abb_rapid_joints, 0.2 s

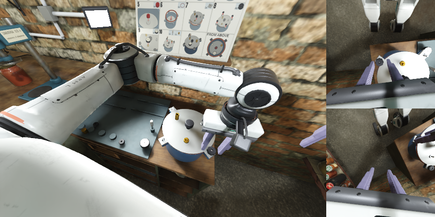R joints 113 60 -95 107 -75 100 -101, 422 -292 287, 0 0 -100, 51 86 0, 50. L joints 93 5 -88 97 93 -92 102, 369 -54 188, 0 -1 -100, -16 99 -1, 46. Torso joints 317. Base. Head 25 46. Camera 143 34 567, 63 29 -72, 42 -91 0
T_ROB_R: MoveAbsJ [112.9,59.6,-95.5,107.2,-74.8,100.2,-101.0], vmax, fine, tool0;
T_ROB_R: g_MoveTo 49.8;
T_ROB_L: MoveAbsJ [92.5,5.0,-88.1,97.1,92.6,-91.5,101.7], vmax, fine, tool0;
T_ROB_L: g_MoveTo 46.5;
Set_torso [317.0];
Set_base [0.0,0.0,0.0];
Set_head [25.0,46.1];

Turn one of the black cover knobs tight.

T_ROB_R: MoveAbsJ [112.9,59.5,-95.5,107.2,-74.8,100.2,-100.9], vmax, fine, tool0;
T_ROB_L: MoveAbsJ [94.6,10.9,-85.3,103.0,95.5,-94.2,105.6], vmax, fine, tool0;
T_ROB_L: g_MoveTo 50.0;
Set_base [-0.1,0.0,0.0];
